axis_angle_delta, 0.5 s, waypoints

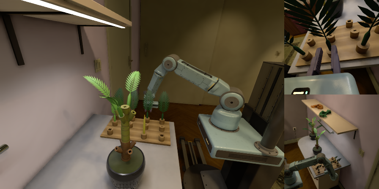R 546 -42 863, 0 99 -17, 100 0 0, 23. Base. Camera 470 763 1313, 13 -91 -38, -99 -15 3

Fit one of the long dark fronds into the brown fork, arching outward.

position: -0.3 3.2 -1.2
base: 0.0 0.0 0.0
